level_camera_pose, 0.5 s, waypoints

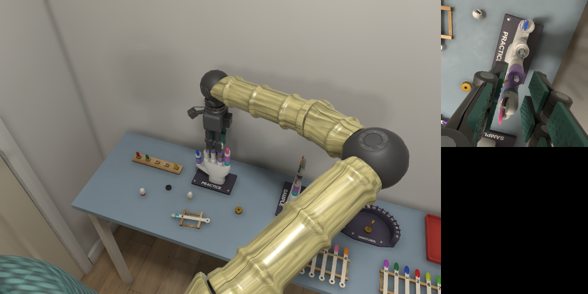R -12 833 784, 0 100 0, 34 0 94, 27. Base. Camera 1824, 0 74 68, 100 0 0
R497708446500600500534500594027 B500500500

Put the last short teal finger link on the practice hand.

R505692444500600500536500593027
